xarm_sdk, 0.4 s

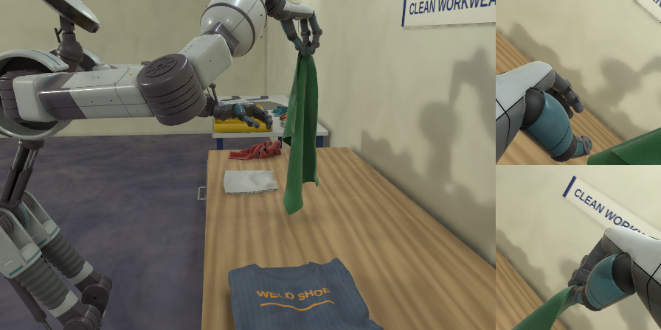R 836 -44 1379, 37 19 -91, 81 40 42, 0, tips 21 48 154, 31 64 155, 6 63 153. L 725 172 1108, 58 -73 -35, -79 -62 0, 42, tips 22 -26 153, 30 -89 155, 6 -89 154. Base. Camera 542 -1377 1417, 8 95 -29, 100 -9 0
right.set_servo_cartesian([835.9, -44.4, 1379.3, 155.2, -0.3, 116.5])
right.set_gripper_position(0)
right.move_thumb(21.5, 48.2, 153.8)
right.move_index(30.9, 64.3, 155.5)
right.move_middle(5.7, 62.6, 153.5)
left.set_servo_cartesian([725.3, 172.4, 1108.2, -179.6, -69.3, -52.1])
left.set_gripper_position(304)
left.move_thumb(21.5, -26.4, 153.1)
left.move_index(29.6, -89.3, 154.7)
left.move_middle(5.8, -89.3, 154.5)
base.move(0.0, 0.0, 0.0)

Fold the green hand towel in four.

right.set_servo_cartesian([839.7, -49.5, 1376.2, 155.2, -0.4, 110.5])
right.move_thumb(24.5, 77.3, 141.6)
right.move_index(28.5, 43.2, 146.1)
right.move_middle(6.5, 55.6, 149.8)
left.set_servo_cartesian([724.3, 165.3, 1109.0, -179.7, -69.3, -50.4])
left.set_gripper_position(305)
left.move_thumb(21.4, -26.3, 153.1)
left.move_index(29.7, -90.0, 154.8)
left.move_middle(6.1, -89.4, 154.4)
base.move(0.0, 0.1, 0.0)
